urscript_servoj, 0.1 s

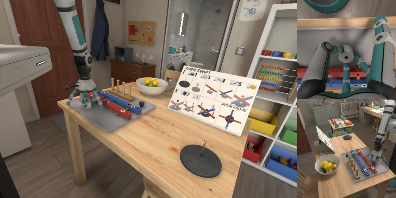R joints -71 53 107 0 20 -4, 217 455 786, 0 0 -100, 26 97 0, 32, tips 0 -24 146, 97 -31 141, 14 19 146, -14 19 146, -98 -32 141. Torso joints 754. Base. Camera 394 -360 1175, 21 89 -40, 98 -19 8
servoj([-1.2387, 0.9176, 1.8739, -0.0026, 0.3512, -0.0652])
rq_move(204)
set_thumb([0.000, -0.024, 0.146])
set_index([0.097, -0.031, 0.141])
set_middle([0.014, 0.019, 0.146])
set_ring([-0.014, 0.019, 0.146])
set_little([-0.098, -0.032, 0.141])
set_torso([0.754])
set_base([0.000, 0.000, 0.0000])

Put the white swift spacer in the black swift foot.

servoj([-1.2364, 0.8963, 1.8862, -0.0025, 0.3599, -0.0676])
rq_move(227)
set_thumb([0.000, -0.010, 0.138])
set_index([0.092, -0.030, 0.144])
set_middle([0.005, 0.008, 0.140])
set_ring([-0.007, 0.009, 0.140])
set_little([-0.094, -0.031, 0.143])
